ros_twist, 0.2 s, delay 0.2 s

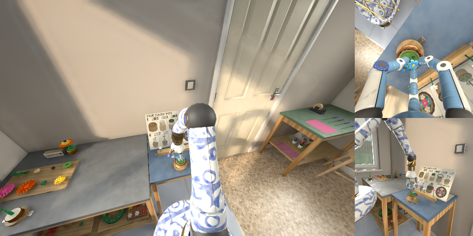R 483 -84 106, 0 0 -100, 100 6 0, 23, tips 0 -20 146, 16 9 146, -17 9 147. Base. Camera 21 117 810, 74 -32 -59, -39 -92 0

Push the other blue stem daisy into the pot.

twist: {linear: {x: -0.001, y: 0.001, z: -0.020}, angular: {x: 0.00, y: 0.00, z: 0.00}}
gripper: {position: 0.008}
thumb: {thumb_x: 0.000, thumb_y: 0.000, thumb_z: 0.000}
index: {index_x: 0.000, index_y: 0.000, index_z: 0.000}
middle: {middle_x: 0.000, middle_y: 0.000, middle_z: 0.000}
cmd_vel: {linear: {x: 0.000, y: 0.000}, angular: {z: 0.00}}
